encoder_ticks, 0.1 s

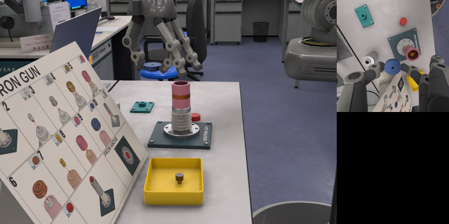R joints -27 40 40 75 -51 88 -126, 458 498 190, 1 0 -100, -98 21 -1, 40, tips 0 -33 176, 30 106 172, 0 30 178, -30 97 175. Torso joints 737. Camera 109 1430 427, 30 -89 -34, -95 -31 -2
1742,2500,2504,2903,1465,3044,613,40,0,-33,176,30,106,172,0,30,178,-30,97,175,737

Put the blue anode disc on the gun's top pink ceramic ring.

1748,2455,2524,2988,1495,3004,668,25,0,-26,174,30,108,170,0,20,175,-30,95,176,737
